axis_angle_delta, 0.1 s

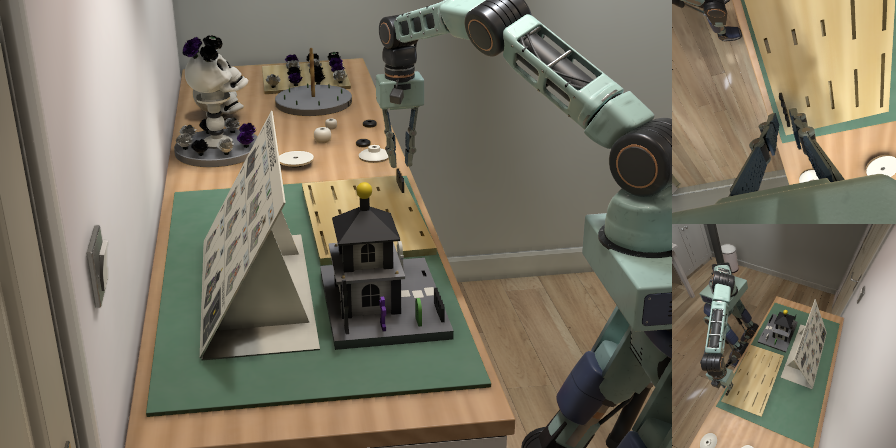R 363 -565 97, 0 -1 -100, 100 4 0, 22. Base. Camera 639 1455 918, -6 -90 -43, -100 8 -4

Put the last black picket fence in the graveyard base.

position: 0.0 0.0 -0.1; rotation: -0.99 -0.06 0.14 0.1
